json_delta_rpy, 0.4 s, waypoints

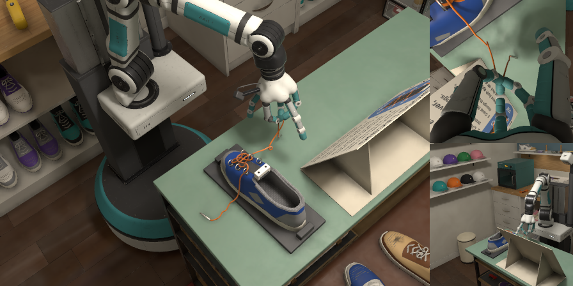R 565 168 118, 25 0 -97, -13 99 -3, 0, tips 0 -6 136, 89 -29 145, 5 4 137, -6 4 137, -89 -29 145. Base. Camera 1087 -420 1114, -48 33 -81, 66 75 -8

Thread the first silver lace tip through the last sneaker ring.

{"arm": {"position": {"x": -12.3, "y": -2.0, "z": -13.0}, "rotation": {"roll": -0.1, "pitch": 0.8, "yaw": 0.7}, "thumb": {"thumb_x": 0.0, "thumb_y": 12.0, "thumb_z": -11.0}, "index": {"index_x": -0.3, "index_y": 0.2, "index_z": 0.2}, "middle": {"middle_x": -8.9, "middle_y": -9.0, "middle_z": -10.0}, "ring": {"ring_x": 8.5, "ring_y": -8.3, "ring_z": -8.4}, "little": {"little_x": -0.1, "little_y": -0.1, "little_z": -0.1}}, "base": {"forward": 0.1, "left": -0.1, "turn_left": 0.0}}
